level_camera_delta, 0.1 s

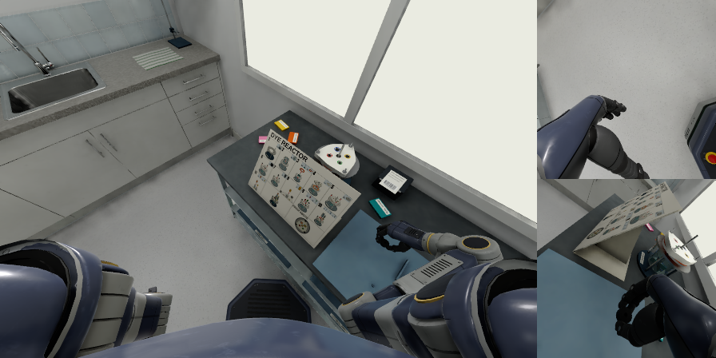R 404 650 180, -1 100 0, -57 0 82, 18, tips 15 30 124, 24 62 126, 6 63 125, -10 42 56, -22 42 51. L -467 976 -57, 43 81 -40, 71 -57 -41, 96, tips 15 12 123, 21 -106 124, 4 -106 125, -13 -107 122, -28 -104 102. Base. Camera 1571, 0 82 57, 100 0 0

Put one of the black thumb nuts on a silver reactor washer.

R497483549501483500485t502517495i498490497m501493498r500500500l501500500 B500500500
